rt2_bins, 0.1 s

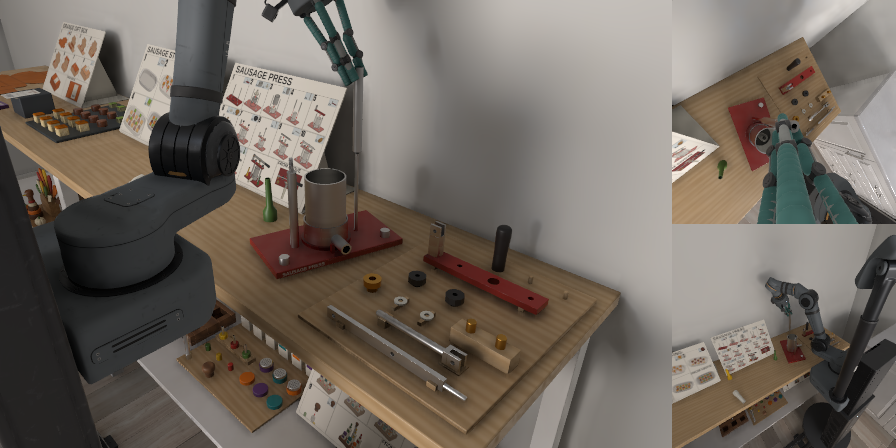R 555 50 339, 14 -50 -86, 17 -84 51, 20. Base. Camera -152 -612 546, 62 62 -47, 71 -71 0

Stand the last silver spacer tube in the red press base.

0 128 128 126 128 128 128 254 128 128 128
